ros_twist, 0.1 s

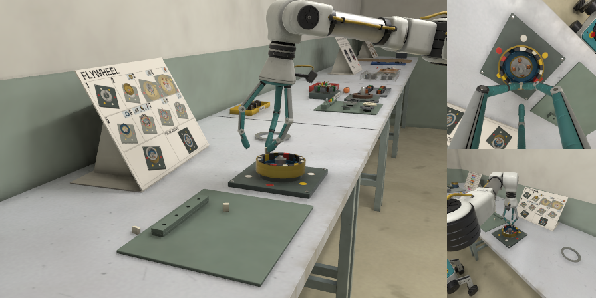R 540 -391 82, 11 8 -99, -10 99 7, 32, tips 0 -12 200, 8 4 200, -40 23 199. Base. Camera 207 598 356, 39 -88 -26, -91 -41 0

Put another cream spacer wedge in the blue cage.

twist: {linear: {x: 0.005, y: -0.128, z: -0.014}, angular: {x: 0.00, y: 0.00, z: 0.00}}
gripper: {position: 0.031}
thumb: {thumb_x: 0.000, thumb_y: 0.000, thumb_z: 0.000}
index: {index_x: 0.000, index_y: 0.000, index_z: 0.000}
middle: {middle_x: 0.000, middle_y: 0.000, middle_z: 0.000}
cmd_vel: {linear: {x: 0.000, y: 0.000}, angular: {z: 0.00}}
